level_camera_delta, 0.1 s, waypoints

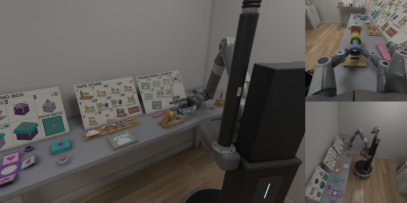R 190 511 1031, -83 26 -49, -51 -1 86, 35, tips 0 -32 176, 30 94 176, 0 26 178, -30 94 176. Base. Camera 583, 0 39 92, 100 1 0

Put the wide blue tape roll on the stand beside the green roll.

R494501496500500500484t500506499i500500501m500490498r500500501
